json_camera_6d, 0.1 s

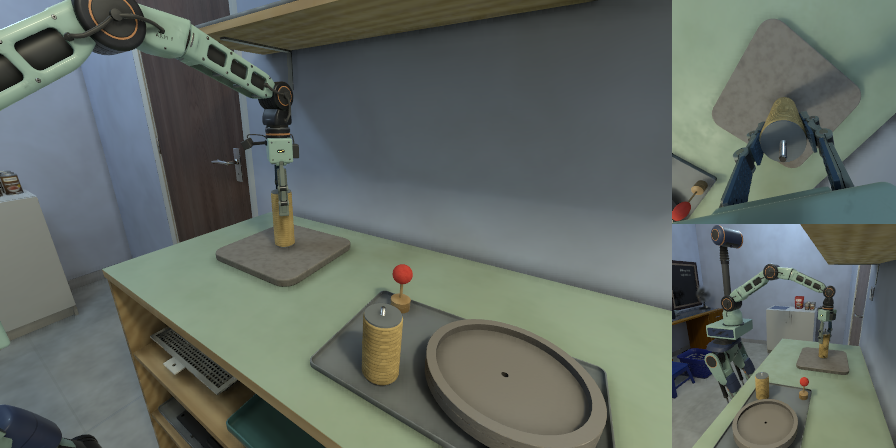R -150 -54 853, 0 94 34, -27 -33 91, 55. Base. Camera 1232, -1 -94 -35
{"arm": {"position": [-0.150, -0.054, 0.853], "rotation": [-0.962, 0.094, -0.257, -0.274, -0.325, 0.905], "gripper": 0.055}, "base": [0.000, 0.000, 0.000]}

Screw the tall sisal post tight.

{"arm": {"position": [-0.151, -0.053, 0.854], "rotation": [-0.974, -0.079, 0.212, 0.227, -0.334, 0.915], "gripper": 0.047}, "base": [0.000, 0.000, 0.000]}
